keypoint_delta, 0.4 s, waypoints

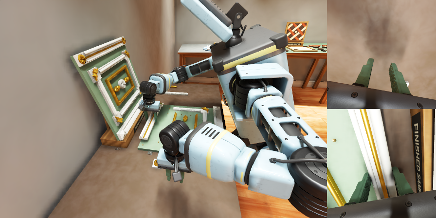R -100 569 770, 0 100 0, -98 0 21, 45. L 19 525 347, 0 100 0, -97 0 22, 34. Base. Camera 623, -3 54 84, 100 5 0

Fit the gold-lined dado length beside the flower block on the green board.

R501506501490500503511501499 L500500500 B500500500
